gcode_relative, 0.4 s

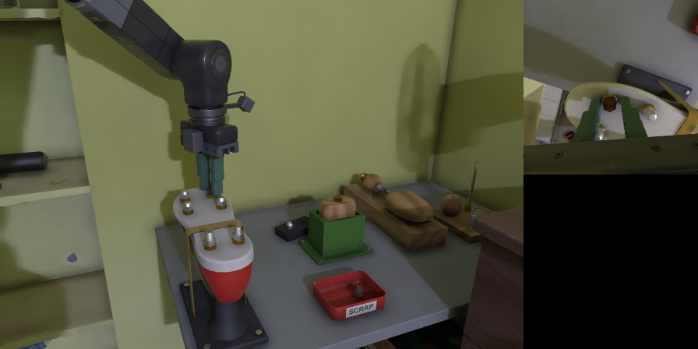R 559 -51 193, 0 1 -100, -18 -98 0, 25. Camera 31 -525 479, 77 53 -35, 56 -83 -1

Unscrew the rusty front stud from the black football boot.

G91 G1 X-0.5 Y-0.2 Z0.4 A0.0 B0.1 C-23.1 S25.3
